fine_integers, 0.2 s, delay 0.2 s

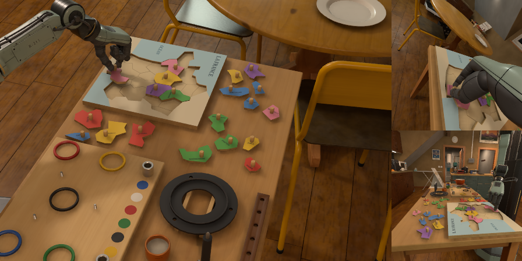R 393 347 42, 5 0 -100, 74 67 4, 0, tips 21 44 148, 22 69 151, 8 54 75, -14 51 68. Base. Camera 690 -954 1019, -2 73 -68, 100 7 4
39253,34718,4206,12615,28239,382,0,2092,4354,14786,2168,6947,15136,812,5438,7535,-1382,5133,6783,0,0,0

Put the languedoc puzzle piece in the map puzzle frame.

39063,34404,4975,10129,29378,2598,30,2127,5136,14632,2354,5689,14754,808,5372,7595,-1379,5136,6774,-2,0,0
